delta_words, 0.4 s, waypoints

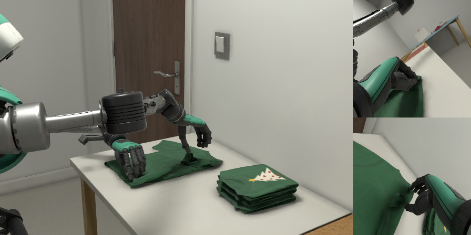R 63 514 1288, 20 98 -3, 74 -13 66, 40, tips 16 19 124, 21 75 125, 4 75 125, -13 75 122, -28 77 109. L -136 563 1161, 33 81 -49, -47 59 66, 0, tips 15 -40 125, 22 -49 125, 5 -50 126, -13 -47 122, -28 -49 109. Base. Camera 593, 0 30 95, 100 -1 0

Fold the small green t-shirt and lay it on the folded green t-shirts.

R right 14 up 13 near 23 tipaway 1 ccw 1 tipleft 2 open 1t500500500i500500500m500500500r500500500l500500500 Lt505463481i497520490m500513493r500499500l500500500 B500500500
